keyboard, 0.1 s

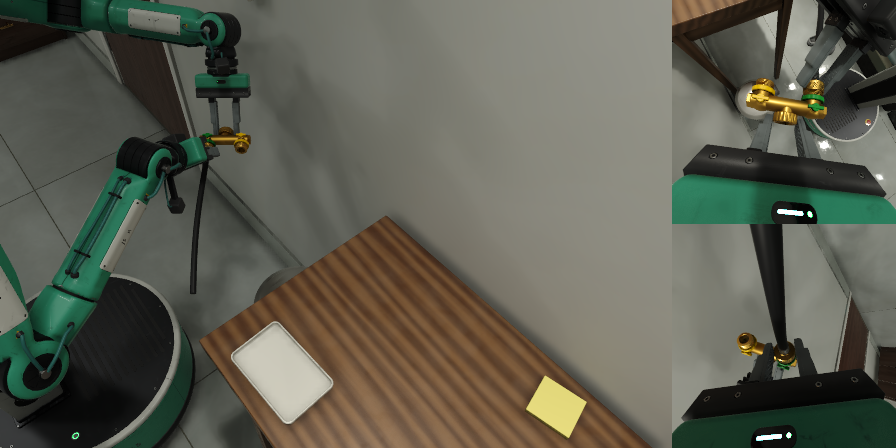R -280 771 802, 29 63 72, -90 43 -2, 30. L -246 767 878, -1 86 -52, -100 -3 -4, 33. Camera 891, 0 78 62, 100 0 0

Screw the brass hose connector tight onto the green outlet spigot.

R> j12 x14 L> x16
